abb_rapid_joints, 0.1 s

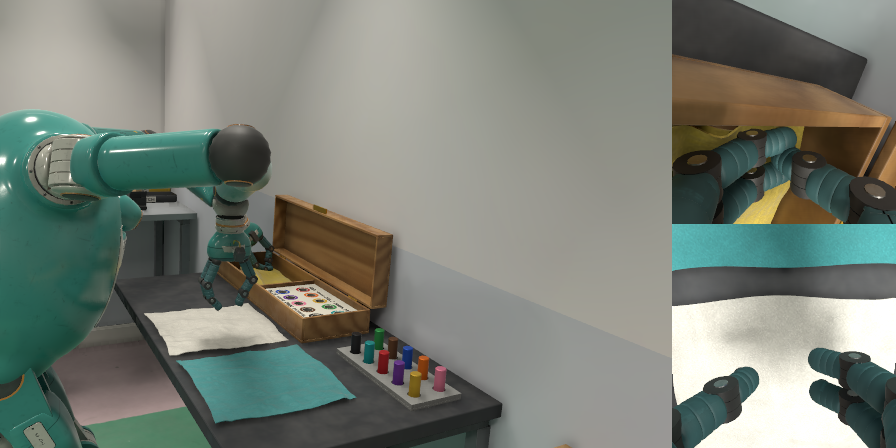R joints 95 80 -88 138 -94 72 79, 324 -220 94, 0 1 -100, -100 1 0, 32, tips 0 -25 146, 12 24 147, -12 24 147. L joints 87 62 -92 99 -133 49 92, 605 231 24, 57 -1 -82, 80 24 55, 0, tips 0 1 143, 12 0 144, -12 -1 145. Torso joints 459. Base. Camera -88 -1377 508, 49 85 -19, 87 -48 6
T_ROB_R: MoveAbsJ [94.7,80.2,-88.2,137.9,-93.6,72.0,79.2], vmax, fine, tool0;
T_ROB_R: g_MoveTo 31.7;
T_ROB_R: Set_thumb [0.0,-25.0,145.6];
T_ROB_R: Set_index [11.5,23.7,146.7];
T_ROB_R: Set_middle [-11.5,24.0,146.6];
T_ROB_L: MoveAbsJ [86.7,62.1,-92.3,98.8,-133.5,49.3,92.5], vmax, fine, tool0;
T_ROB_L: g_MoveTo 0.0;
T_ROB_L: Set_thumb [0.0,0.6,142.8];
T_ROB_L: Set_index [11.5,-0.5,144.5];
T_ROB_L: Set_middle [-11.5,-1.2,145.0];
Set_torso [459.1];
Set_base [0.0,0.0,0.0];

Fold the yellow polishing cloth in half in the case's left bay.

T_ROB_R: MoveAbsJ [94.8,80.1,-88.2,137.8,-93.6,72.1,79.2], vmax, fine, tool0;
T_ROB_R: g_MoveTo 32.1;
T_ROB_R: Set_thumb [0.0,-25.5,145.6];
T_ROB_R: Set_index [11.5,23.6,146.7];
T_ROB_R: Set_middle [-11.5,24.1,146.5];
T_ROB_L: MoveAbsJ [86.5,61.4,-92.3,97.4,-133.2,48.7,91.9], vmax, fine, tool0;
T_ROB_L: Set_thumb [0.0,-18.0,131.1];
T_ROB_L: Set_index [11.5,13.9,136.6];
T_ROB_L: Set_middle [-11.5,15.0,136.0];
Set_base [-0.1,0.2,0.0];
